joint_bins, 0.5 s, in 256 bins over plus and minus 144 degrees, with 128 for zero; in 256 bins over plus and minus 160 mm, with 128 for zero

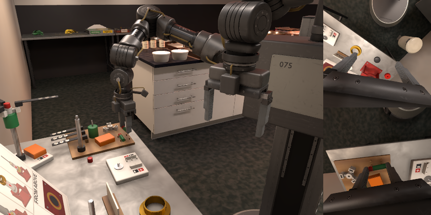R joints -16 111 -5 117 -61 9 137, 342 -560 63, 0 0 -100, 28 96 0, 49. L joints 139 -12 -115 86 -55 50 -167, 452 -71 280, 0 0 -100, 0 100 0, 110. Torso joints 607. Base. Camera 927 132 522, -70 -60 -39, -65 76 0

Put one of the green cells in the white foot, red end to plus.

126 137 134 131 131 134 94 90 128 128 128 128 128 128 128 255 128 128 128 128
